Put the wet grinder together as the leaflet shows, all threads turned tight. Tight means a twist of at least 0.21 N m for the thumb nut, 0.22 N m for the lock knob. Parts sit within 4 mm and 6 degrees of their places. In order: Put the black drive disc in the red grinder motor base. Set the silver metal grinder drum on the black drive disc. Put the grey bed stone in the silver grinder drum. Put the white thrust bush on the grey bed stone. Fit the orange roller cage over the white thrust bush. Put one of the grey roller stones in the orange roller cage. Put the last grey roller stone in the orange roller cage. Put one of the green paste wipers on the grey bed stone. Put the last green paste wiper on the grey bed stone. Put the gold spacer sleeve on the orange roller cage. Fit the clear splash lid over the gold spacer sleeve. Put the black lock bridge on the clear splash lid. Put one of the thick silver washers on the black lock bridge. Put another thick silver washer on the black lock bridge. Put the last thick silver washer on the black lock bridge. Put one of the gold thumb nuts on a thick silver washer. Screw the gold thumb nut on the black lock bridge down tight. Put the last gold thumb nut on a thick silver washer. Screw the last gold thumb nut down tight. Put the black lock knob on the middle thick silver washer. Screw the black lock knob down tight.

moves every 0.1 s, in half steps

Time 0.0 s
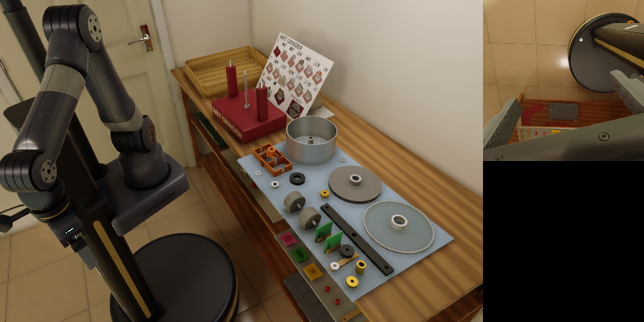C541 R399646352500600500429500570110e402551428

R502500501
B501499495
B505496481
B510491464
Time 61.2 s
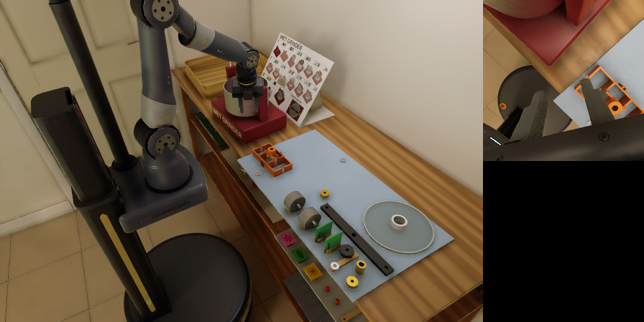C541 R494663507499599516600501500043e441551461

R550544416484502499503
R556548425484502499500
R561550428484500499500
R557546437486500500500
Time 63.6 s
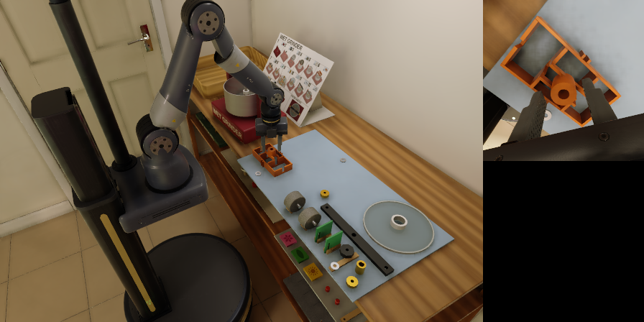C541 R512691486499600500600501498046e468562467

R500518500
hold
R500502500
R498500499500500500460
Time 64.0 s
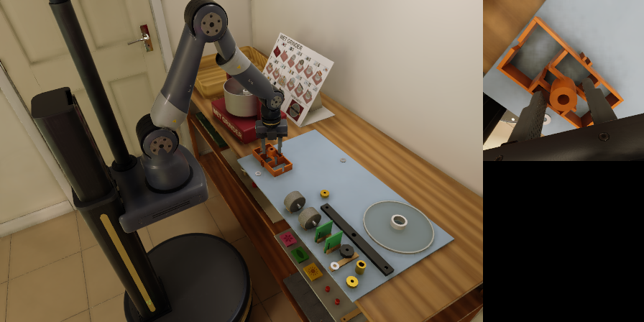C541 R512693486499600500600501498046e470563468

R498500499500500500460
R498498499500500500460
R498498499500500500463
hold
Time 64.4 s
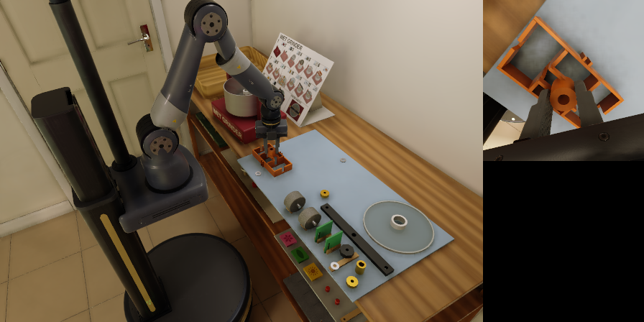C541 R511693486499600500600501498028e470563468

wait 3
R501484498
R499466502
R490446510
R481432524
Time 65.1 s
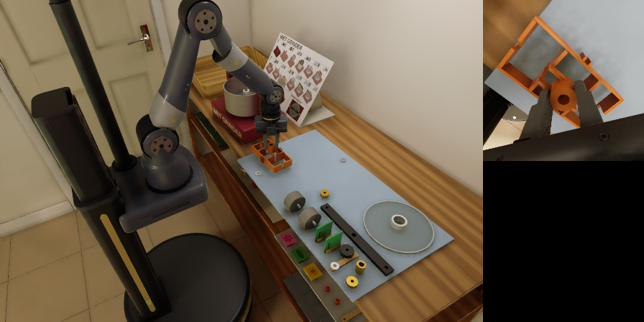C541 R511687487499600500600501498028e465560466

R471420539
R464412546
R462410549500498500500
R463412550
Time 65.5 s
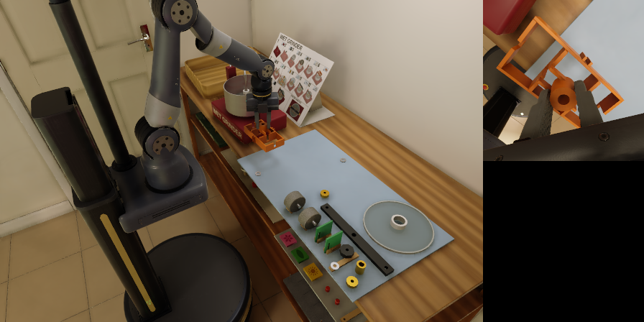C541 R504668496500600500600500499028e450554464

R463414550
R463412550
R463414550
R465416551
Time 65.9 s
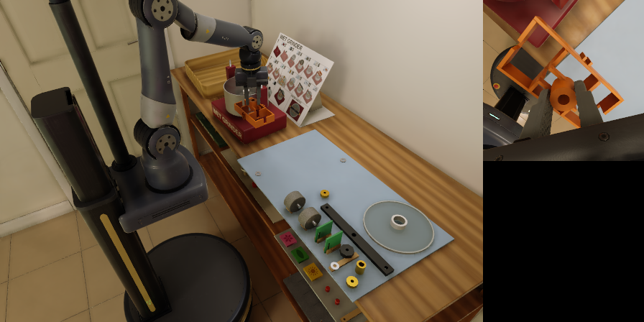C541 R496650508500600499600500499028e439550461

R468416558
R470422565
R475430575
R481438584
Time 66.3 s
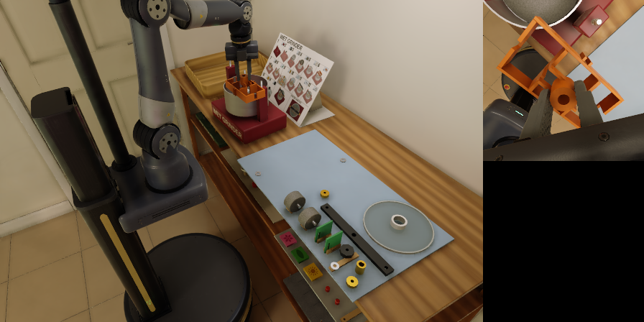C541 R489633522500600499600500499028e436550462

R489450591502498501500
R495462596
R501474598
R506482601
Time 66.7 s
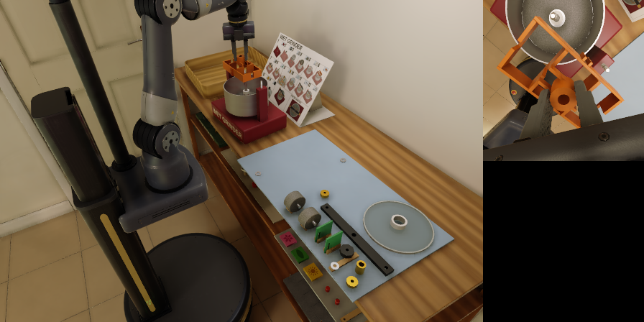C541 R488624543499600500600501500028e441554474

R509492593
R510500582
R507510553
R503518524
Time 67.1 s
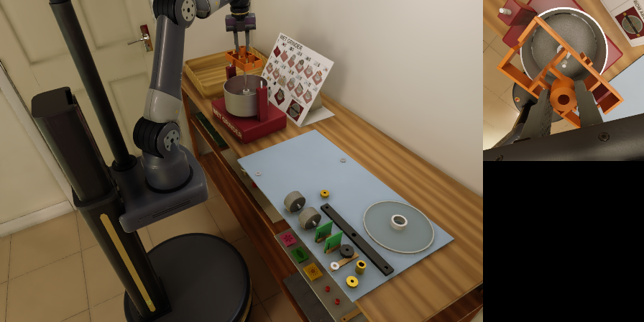C541 R490624561499600499600501500028e447561488

R501512506
hold
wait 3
R499498494
hold
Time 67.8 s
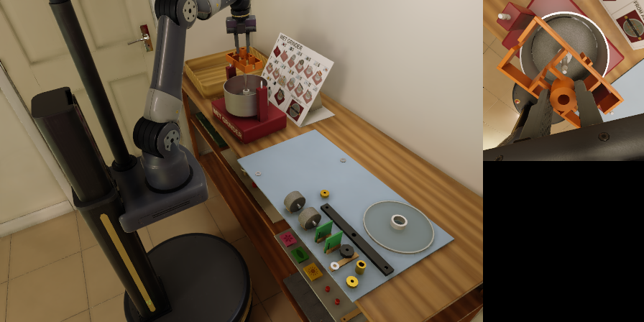C541 R490626562499600500600501500028e448561489

hold
R501496496
hold
hold
R501512496
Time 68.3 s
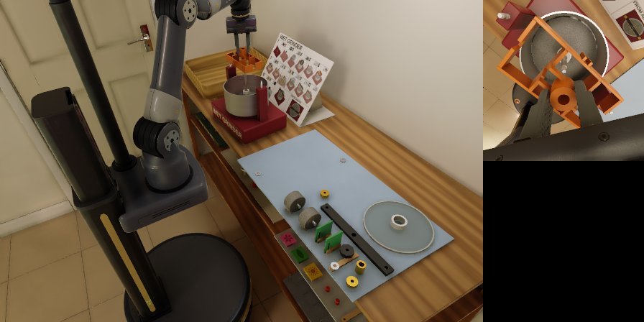C541 R490626562499600500600501500028e448561489

R501528496
R501544496
R501552498
R501548498
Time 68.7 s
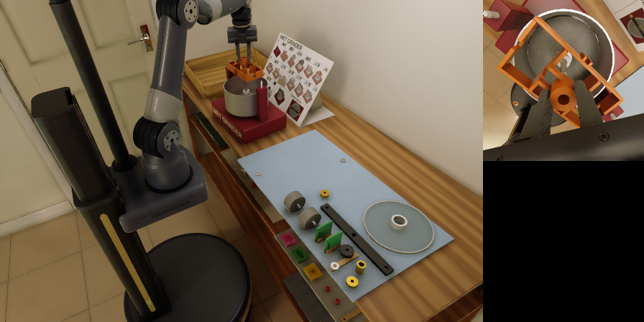C541 R490637562499600500600501500028e448562490

R499536497
R498524496
R499518497
R499520497
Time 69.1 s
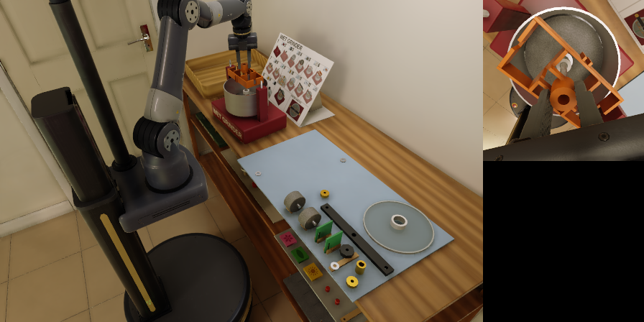C541 R490643561499600500600501500028e449563491

R499522497
R499520497
R499514497
R499506497
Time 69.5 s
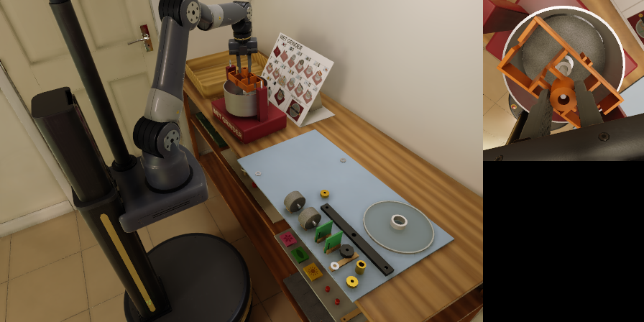C541 R490647561499600500600501500028e449563492

hold
R499498497
hold
R499500497
R499510497
R499526497
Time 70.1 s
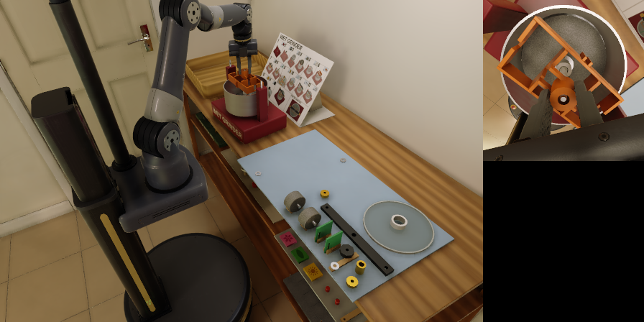C541 R490649561499600500600501500028e450564492

R499542497
R499552497
R499552497
R499546497
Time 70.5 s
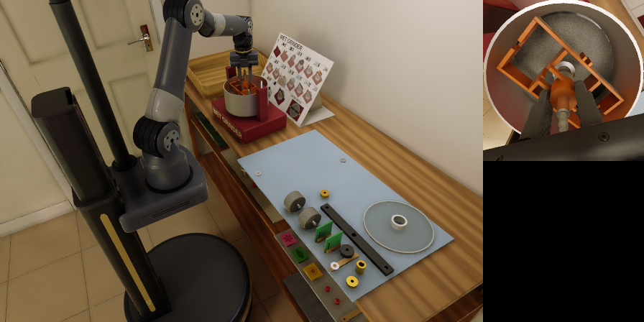C541 R490660561499600500600501500028e451566495

R499532497
R499520497
hold
hold
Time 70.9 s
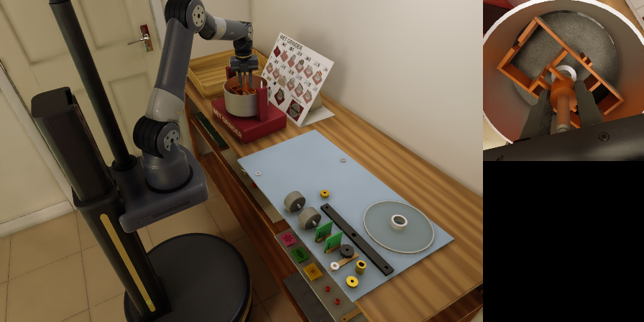C541 R490664561499600500600501500028e452567496

R499500497500498500513
hold
hold
hold
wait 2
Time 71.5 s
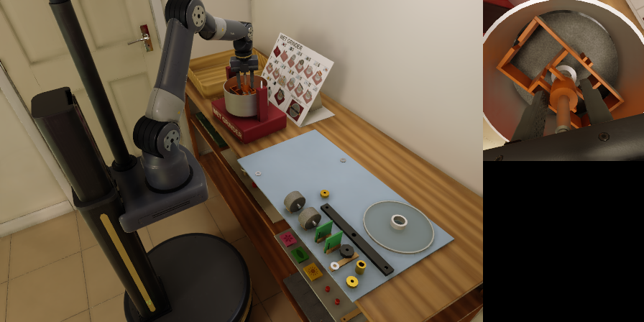C541 R490665561499600500600501501041e452567496

R499482497
R499464497
R499438494
R498422484501496498500
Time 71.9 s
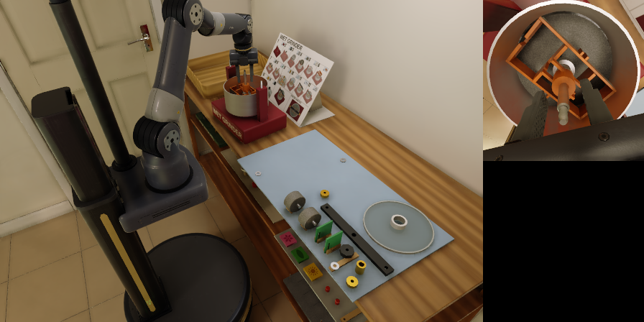C541 R490655561500600500600500501041e451565494

R498432450504482501500
R495452415506466502500
R497470394509458501500
R502484390511454502503
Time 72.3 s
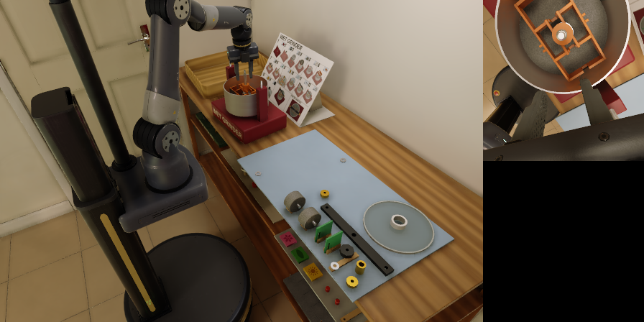C541 R490646543498600506596500526041e445556479

R507494391509454504500
R512500390508454503500
R519508390507454505500
R523516395505454506500
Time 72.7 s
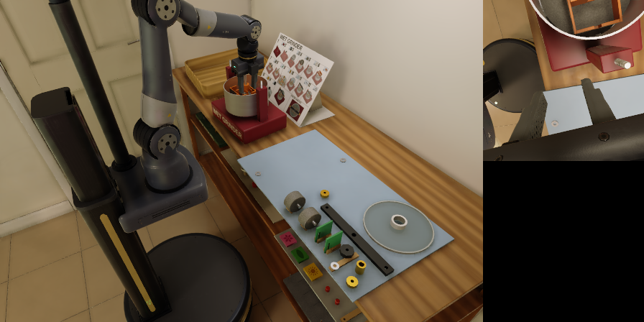C541 R493647519492599511582500558044e441551464

R528524398505454506500
R531528398505454506500
R534530397505454506500
R534530397505454506500
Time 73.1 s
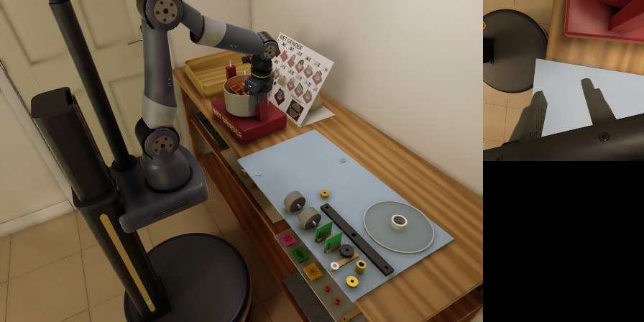C541 R500653497483598512557500582044e444551459

R533532399504454508500
R533532399503456509500
R534532397502456508500
R535532396502454508503
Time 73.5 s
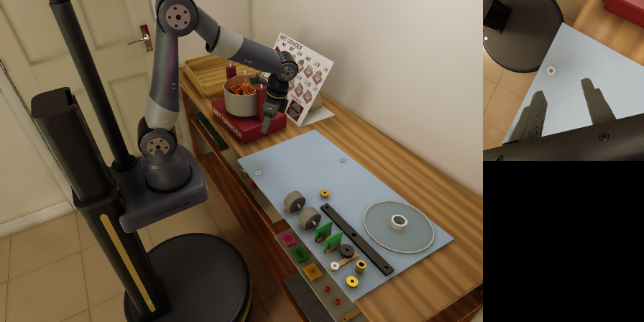C541 R507660475474596508527500596044e454554456

R534530397502454508500
R535530396500454507500
R535530396497454508500
R535532396497454508500
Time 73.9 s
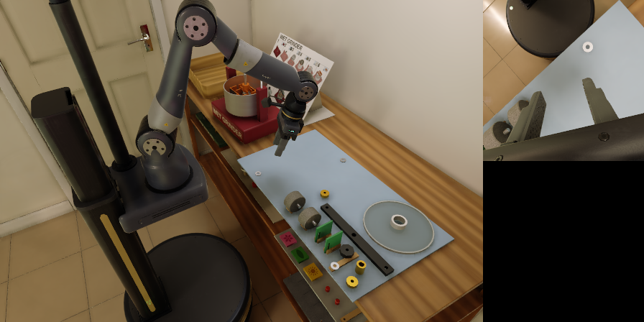C541 R515667452466594498493499600047e466559451

R536532394496454509500
R538530395496456509500
R535528403497458508500
R529526415497462505500
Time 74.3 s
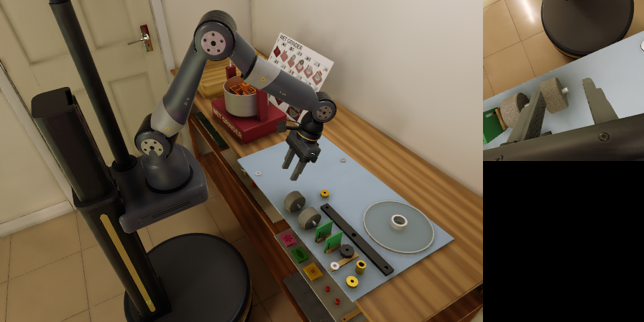C541 R522673431462592486463498593047e477566444

R520526446496474502500
R511526473496488502500
R504518491
R501506498498498499500
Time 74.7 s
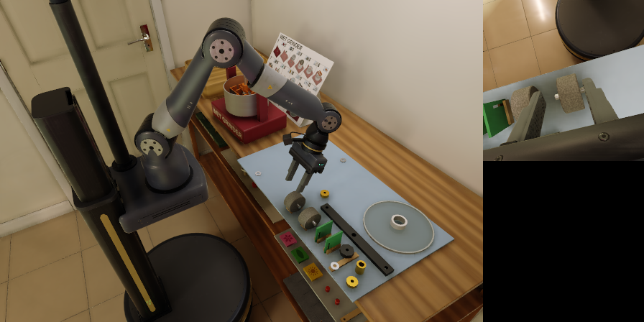C541 R525678425462591482455499589047e482570442

hold
hold
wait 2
R499500502
R498500503
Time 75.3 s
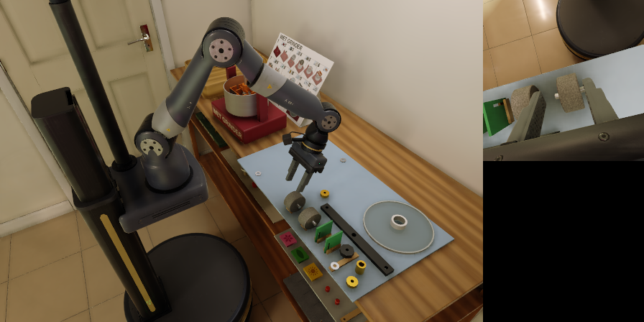C541 R525678425463591481454500589047e482570442

hold
hold
hold
R500508500
R500520500
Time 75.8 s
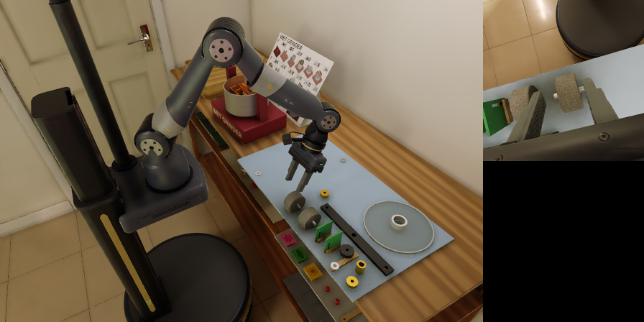C541 R525679426463591481454500589047e482570442

R498534499
R497540501
R499536502
R500528500
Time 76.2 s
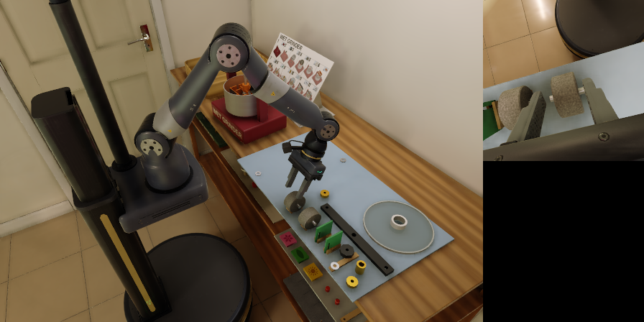C541 R524687426463591481454500589047e486574442

R498522499
R498518499
hold
hold
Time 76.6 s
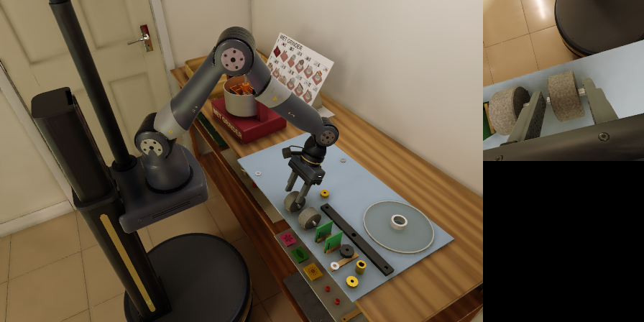C541 R524690426463591481454500589047e488576442

R500498500500500500460
R498500499500500500460
R497500501500500500460
R497498501500500500464
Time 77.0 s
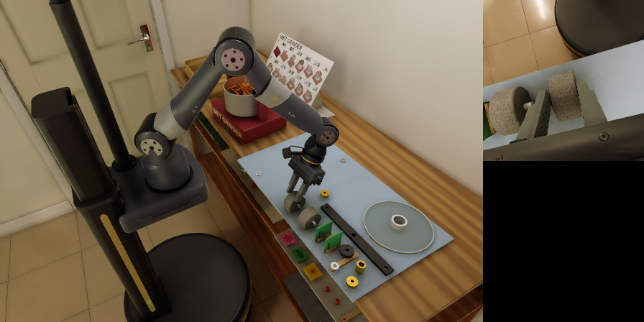C541 R524690426463591481454500589034e488576442

hold
hold
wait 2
R500484500
R498466503500498500500
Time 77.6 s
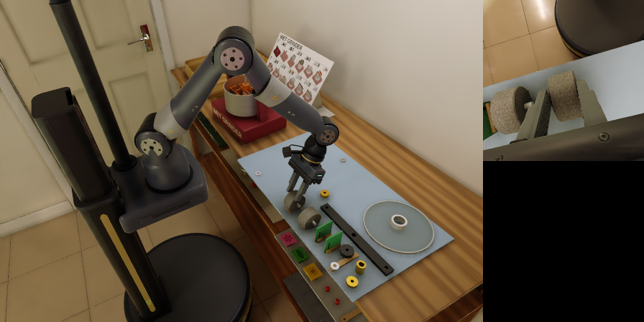C541 R525689426463591481454500589034e488575442

R491450520500482500500
R481442543500464500500
R472440563499450502500
R468438575499438502500
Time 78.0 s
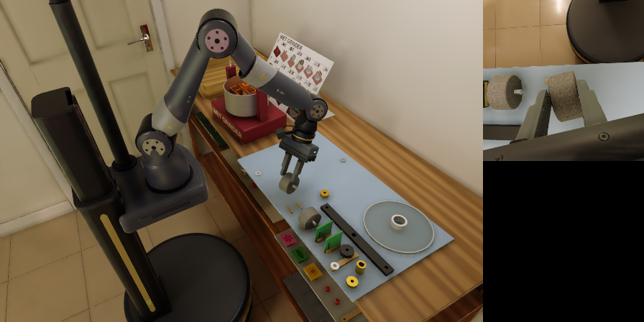C541 R520677436470591470430500571034e478567449

R468440580499434502500
R469440581499434502500
R468440582499434502500
R468440582499434502500
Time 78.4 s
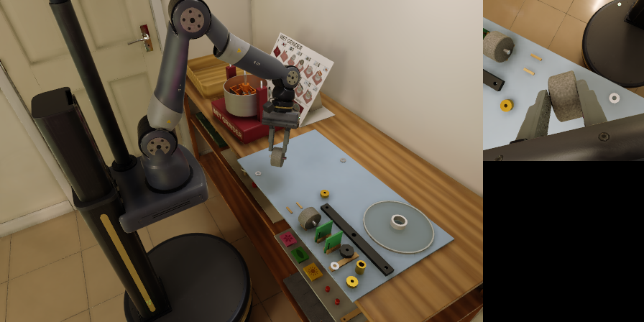C541 R513664454488590458404500527034e461557458

R469442581497434501500
R470442583497434501500
R471442585499434502500
R471442585500434500500
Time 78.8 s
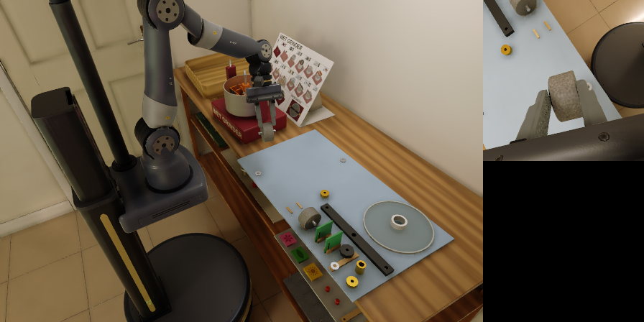C541 R507651473510589456403499476034e444551461

R471442585498434499500
R472442587498436499500
R472442590498434499500
R472442590500432500500
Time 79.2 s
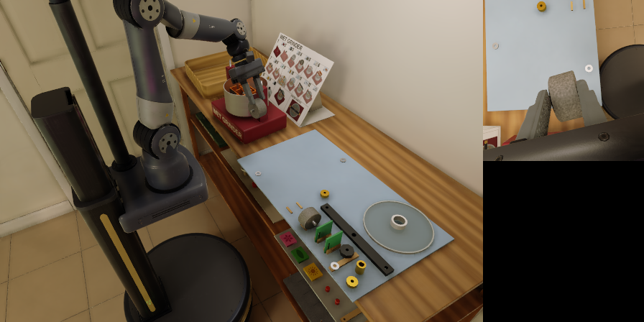C541 R500639492531588465427500432034e432549457

R475446594500430500500
R480454600498430499500
R487462607499428497500
R491472613501424498500
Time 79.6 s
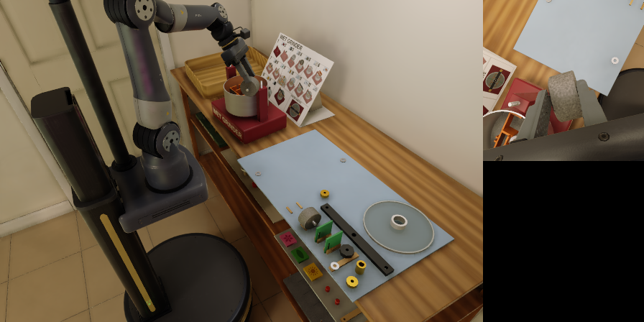C541 R496630515546588486473499404034e428548455

R497480614501424498500
R503490616501424498500
R509500615501426498500
R513512613502430497500
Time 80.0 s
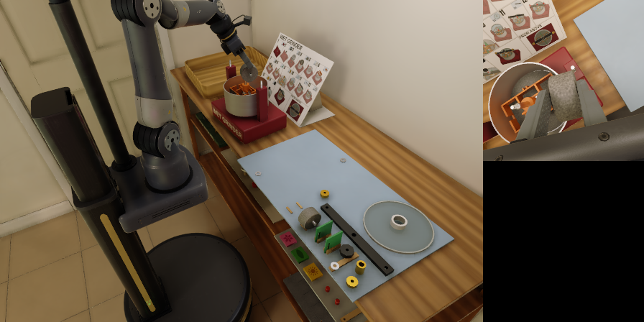C541 R496629540547587514529499404034e430549460

R512532588502446497500
R509548557503464499500
R507548529502480501500
R504536508
